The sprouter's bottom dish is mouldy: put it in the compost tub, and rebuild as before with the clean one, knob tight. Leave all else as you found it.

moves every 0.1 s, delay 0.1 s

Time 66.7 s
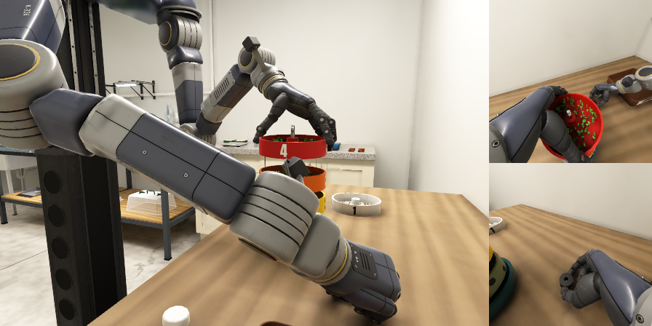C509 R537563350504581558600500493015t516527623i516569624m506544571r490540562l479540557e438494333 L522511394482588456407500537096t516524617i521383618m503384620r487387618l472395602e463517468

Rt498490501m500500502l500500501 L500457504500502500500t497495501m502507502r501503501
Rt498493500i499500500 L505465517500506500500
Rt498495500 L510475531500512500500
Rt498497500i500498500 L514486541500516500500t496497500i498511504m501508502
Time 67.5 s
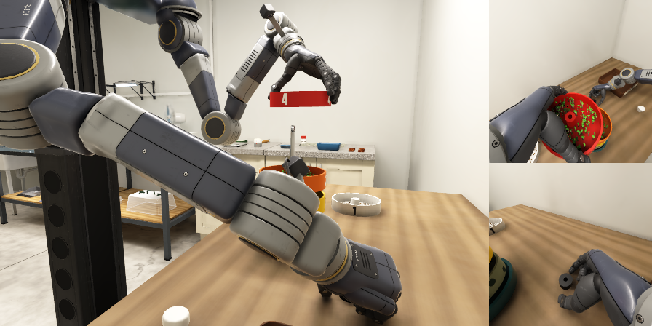C509 R537563349504581558600500493032t515513624i515576625m506544574r490540566l479539560e438494333 L529491416470588463423500563096t516523617i521382618m504383620r488386618l472395602e482509462

R499489501t498503500 L516511549500511500500e516499544
R499478501t500503500e494491488 L515517550500507500500e506501541
R497470502t501503500e491488484 L514521548e498502532
R492465504500501500500t502502500e484488483 L512525545501498500500e491504530
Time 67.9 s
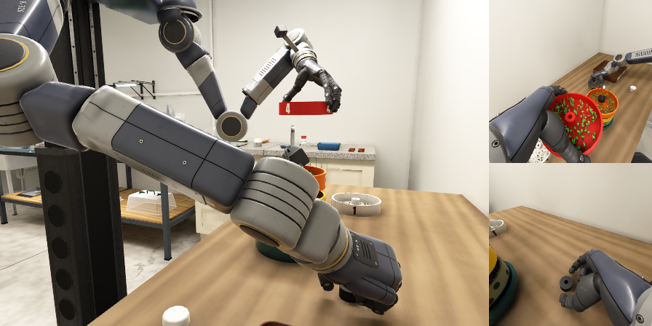C509 R537558350504581558600500493029t513516624i515575625m506544574r490540566l479539560e436492330 L536496438464588469435500576096t516523617i521382618m504383620r488386618l472395602e488508477

R486463506500503500500e477487481 L512529542501495500500t496499500i498512505r502504501e486505528
R480460509500505500500e471484479 L511531541500493500500e485506520
R475459513500505500500e469480479 L511531541500492499500
R473459515501506500500e470477481 L512531542501492499500
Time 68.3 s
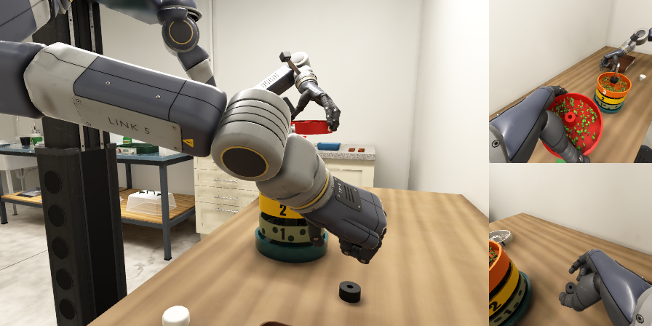C509 R532542352507582557599500488027t515518624i515575625m506544574r490540566l479539560e426486321 L542508457466588467430500572096t515524616i521383618m504384620r488386618l472395602e482511488

R473459515501506500500e473475483 L512532542501492500500
R473459515501505500500e475475486 L512532541500492500500
R474459516501506500500 L512531541500493500500
R477461522501507501500 L512531542501493500500
